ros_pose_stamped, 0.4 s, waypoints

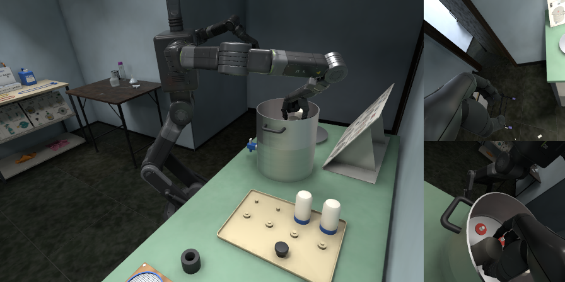R 424 -421 244, 0 0 -100, -71 70 0, 26, tips 14 19 124, 15 76 125, 7 44 64, -10 41 57, -22 41 52. L 385 332 339, 0 0 -100, -100 0 0, 26, tips 15 -26 124, 24 -67 125, 6 -67 125, -10 -41 66, -21 -39 60. Base. Camera 144 -1261 641, -3 88 -48, 100 -1 -8
right_pose: {position: {x: 0.4244, y: -0.4207, z: 0.2443}, orientation: {x: 0.387, y: -0.922, z: 0.001, w: 0.002}}
right_gripper: {position: 0.0264}
right_thumb: {thumb_x: 0.0138, thumb_y: 0.0185, thumb_z: 0.1240}
right_index: {index_x: 0.0147, index_y: 0.0757, index_z: 0.1253}
right_middle: {middle_x: 0.0067, middle_y: 0.0441, middle_z: 0.0636}
right_ring: {ring_x: -0.0096, ring_y: 0.0410, ring_z: 0.0571}
right_little: {little_x: -0.0216, little_y: 0.0414, little_z: 0.0515}
left_pose: {position: {x: 0.3852, y: 0.3320, z: 0.3390}, orientation: {x: 0.708, y: -0.706, z: 0.001, w: 0.002}}
left_gripper: {position: 0.0259}
left_thumb: {thumb_x: 0.0146, thumb_y: -0.0263, thumb_z: 0.1244}
left_index: {index_x: 0.0237, index_y: -0.0672, index_z: 0.1252}
left_middle: {middle_x: 0.0065, middle_y: -0.0672, middle_z: 0.1253}
left_ring: {ring_x: -0.0096, ring_y: -0.0407, ring_z: 0.0658}
left_little: {little_x: -0.0209, little_y: -0.0389, little_z: 0.0598}
base: {forward: 0.0000, left: 0.0000, turn_left: 0.000}

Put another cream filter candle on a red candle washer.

right_pose: {position: {x: 0.4230, y: -0.4227, z: 0.2435}, orientation: {x: -0.079, y: -0.997, z: -0.001, w: 0.000}}
right_gripper: {position: 0.0120}
right_thumb: {thumb_x: 0.0161, thumb_y: 0.0298, thumb_z: 0.1221}
right_index: {index_x: 0.0169, index_y: 0.0623, index_z: 0.1225}
right_middle: {middle_x: 0.0066, middle_y: 0.0445, middle_z: 0.0628}
right_ring: {ring_x: -0.0104, ring_y: 0.0427, ring_z: 0.0561}
right_little: {little_x: -0.0213, little_y: 0.0415, little_z: 0.0510}
left_pose: {position: {x: 0.3848, y: 0.3310, z: 0.3394}, orientation: {x: 0.708, y: -0.706, z: 0.001, w: 0.002}}
left_gripper: {position: 0.0258}
left_thumb: {thumb_x: 0.0147, thumb_y: -0.0261, thumb_z: 0.1244}
left_index: {index_x: 0.0241, index_y: -0.0680, index_z: 0.1249}
left_middle: {middle_x: 0.0065, middle_y: -0.0673, middle_z: 0.1253}
left_ring: {ring_x: -0.0097, ring_y: -0.0408, ring_z: 0.0658}
left_little: {little_x: -0.0211, little_y: -0.0393, little_z: 0.0594}
base: {forward: 0.0001, left: 0.0001, turn_left: 0.000}
